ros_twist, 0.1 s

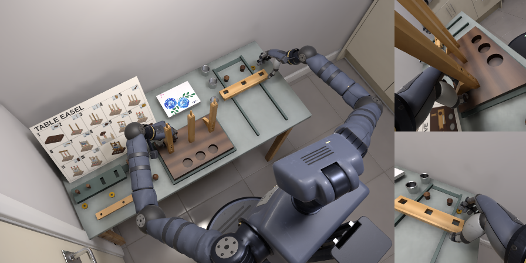R 530 -473 73, 8 40 -91, 98 -21 0, 62, tips 15 8 125, 21 85 125, 4 85 125, -13 86 121, -28 88 109. L 559 72 60, -3 1 -100, 17 98 0, 26, tips 15 -26 124, 24 -67 126, 6 -67 125, -10 -40 66, -21 -39 60. Base. Camera 105 339 1405, 28 -27 -92, -67 -74 1

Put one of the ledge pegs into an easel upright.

right_twist: {linear: {x: 0.000, y: 0.000, z: 0.000}, angular: {x: 0.00, y: 0.00, z: 0.00}}
right_gripper: {position: 0.062}
right_thumb: {thumb_x: 0.000, thumb_y: 0.000, thumb_z: 0.000}
right_index: {index_x: 0.000, index_y: 0.000, index_z: 0.000}
right_middle: {middle_x: 0.000, middle_y: 0.000, middle_z: 0.000}
right_ring: {ring_x: 0.000, ring_y: 0.000, ring_z: 0.000}
right_little: {little_x: 0.000, little_y: 0.000, little_z: 0.000}
left_twist: {linear: {x: 0.000, y: -0.002, z: 0.010}, angular: {x: 0.00, y: 0.00, z: 0.00}}
left_gripper: {position: 0.026}
left_thumb: {thumb_x: 0.000, thumb_y: 0.000, thumb_z: 0.000}
left_index: {index_x: 0.000, index_y: 0.000, index_z: 0.000}
left_middle: {middle_x: 0.000, middle_y: 0.000, middle_z: 0.000}
left_ring: {ring_x: 0.000, ring_y: 0.000, ring_z: 0.000}
left_little: {little_x: 0.000, little_y: 0.000, little_z: 0.000}
cmd_vel: {linear: {x: 0.000, y: 0.000}, angular: {z: 0.00}}
